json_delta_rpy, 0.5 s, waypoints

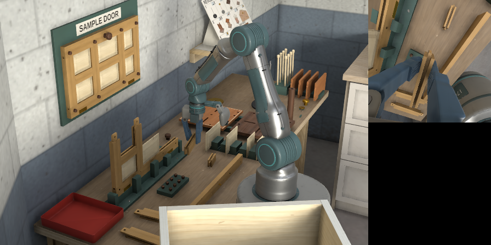R 442 -174 187, 1 1 -100, -98 -17 -1, 19. Base. Camera -509 1792 1310, 41 -80 -43, -89 -45 0

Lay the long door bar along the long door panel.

{"arm": {"position": {"x": 144.8, "y": 11.5, "z": 32.4}, "rotation": {"roll": 0.2, "pitch": 0.1, "yaw": -9.8}, "grip": 0.00}, "base": {"forward": 0.0, "left": 0.1, "turn_left": 0.0}}
